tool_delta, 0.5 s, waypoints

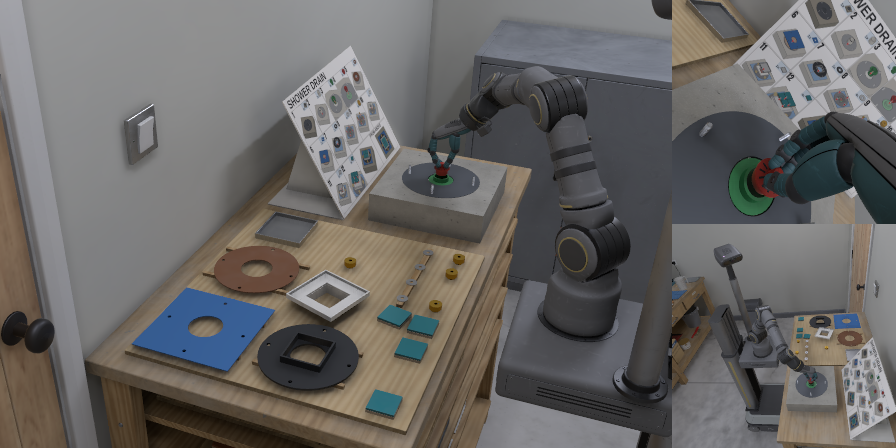R 261 833 1719, 0 100 0, -93 0 37, 4, tips 13 33 104, 18 49 105, 4 50 105. Base. Camera 947, 1 50 86, 100 -2 0

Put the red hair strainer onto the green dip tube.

R500499507500500500496t500506498i500496499m500498499 B500500500
